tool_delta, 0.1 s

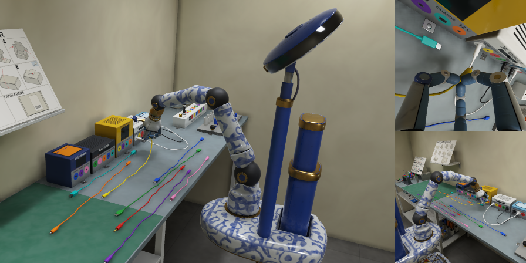R -199 697 1843, -23 88 42, 42 -31 86, 5, tips 0 -10 133, 9 5 130, -9 6 133. Base. Camera 1573, 3 33 94, 100 -8 0

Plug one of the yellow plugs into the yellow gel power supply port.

R506520510502509479495t500502498i499500500m504498498 B500500500
